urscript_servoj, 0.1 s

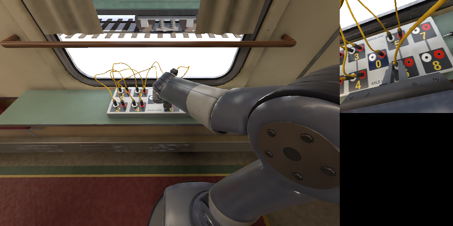R joints -30 10 104 -27 38 46, 472 163 75, 57 1 -82, 1 -100 0, 13. Torso joints 299. Base. Head 0 50. Camera 17 154 521, 65 0 -76, 0 -100 0
servoj([-0.5154, 0.1667, 1.8121, -0.4646, 0.6674, 0.8054])
rq_move(225)
set_torso([0.299])
set_base([0.000, 0.000, 0.0000])
set_head([0.0001, 0.8650])

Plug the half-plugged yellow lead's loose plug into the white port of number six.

servoj([-0.5139, 0.1977, 1.8386, -0.4932, 0.6233, 0.8415])
rq_move(254)
